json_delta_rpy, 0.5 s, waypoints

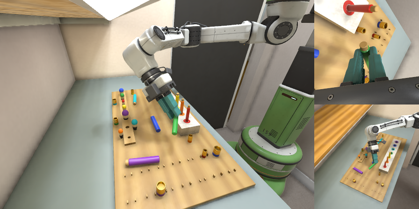R 868 181 1035, -40 54 -74, -58 48 66, 14. Camera 1030 531 1293, -24 -83 -51, -96 28 1

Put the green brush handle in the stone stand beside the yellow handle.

{"arm": {"position": {"x": -15.8, "y": -76.7, "z": 23.8}, "rotation": {"roll": -17.0, "pitch": 21.3, "yaw": -26.1}, "grip": 0.00}}
